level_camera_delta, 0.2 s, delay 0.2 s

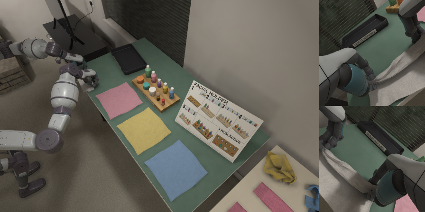R -501 1021 982, 1 100 -1, 66 0 75, 0, tips 22 48 153, 32 64 155, 6 59 154. L -622 1020 1133, 0 100 0, -88 0 -48, 0, tips 24 -58 151, 30 -78 152, 6 -66 154. Base. Camera 1054, -1 80 60, 100 1 0

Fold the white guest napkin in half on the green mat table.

R498501500500490500500t502525490i498484493m501493496 L483501487500490500500t500483492i500506498m500508496 B500500500
